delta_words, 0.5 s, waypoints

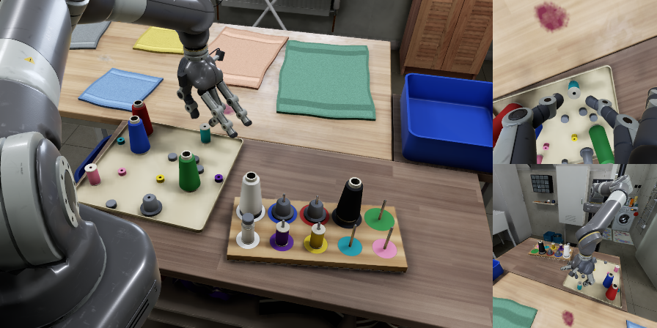R -113 707 953, 3 100 -3, 80 -5 -60, 40, tips 0 -33 176, 30 124 157, 0 30 178, -30 125 157. Base. Camera 1620, 0 68 73, 100 0 0

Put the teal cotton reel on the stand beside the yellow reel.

R right 1 down 27 away 1 tipaway 0 open 1t500500500i500500501m500500500r500500500 B500500500
